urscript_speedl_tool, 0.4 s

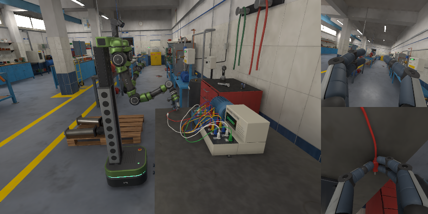R 131 573 1465, 10 99 10, -54 -3 84, 6, tips 0 -9 144, 12 13 146, -12 14 146. L -293 203 2399, -24 -42 88, 97 -11 21, 40, tips 0 29 146, 12 -28 147, -12 -28 146. Base. Camera 1531, -1 35 94, 100 3 0

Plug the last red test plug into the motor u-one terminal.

speedl(in_tool([-0.011, -0.005, -0.077, 0.46, -0.17, -0.28]), a=5) # right
rq_move(255) # right
set_thumb([0.000, -0.004, 0.004]) # right
set_index([0.000, 0.004, 0.003]) # right
set_middle([0.000, 0.005, 0.002]) # right
speedl(in_tool([0.000, 0.000, 0.000, 0.00, 0.00, 0.00]), a=5) # left
rq_move(174) # left
set_thumb([0.000, 0.000, 0.000]) # left
set_index([0.000, 0.000, 0.000]) # left
set_middle([0.000, 0.000, 0.000]) # left
set_base([0.000, 0.000, 0.000])
